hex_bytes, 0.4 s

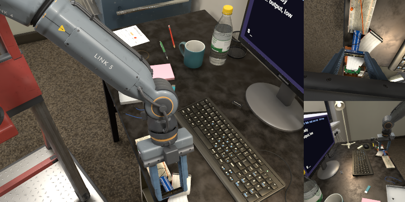R 47 694 329, 12 93 -34, 93 0 36, 61. Camera 750, 0 73 68, 100 1 0

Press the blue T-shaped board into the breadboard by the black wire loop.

90D80E85C7FCAFB7E5918
